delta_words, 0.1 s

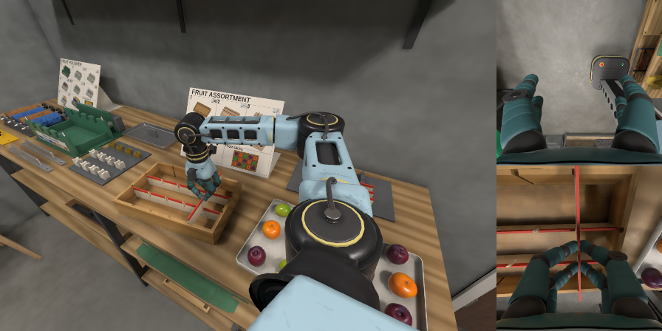R -130 471 467, 5 100 -2, 94 -5 -34, 0, tips 19 -7 129, 19 6 131, -19 6 130, -19 -7 131. L -416 260 -302, 0 100 0, 46 0 89, 112, tips 19 66 131, 19 -66 131, -19 -66 131, -19 66 131. Base. Head -62 38. Camera 557, 0 61 79, 100 0 0

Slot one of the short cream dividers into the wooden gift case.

R down 23 tipaway 0t500518489i500469477m500470478r500531479 L right 0 tipaway 0 E501500
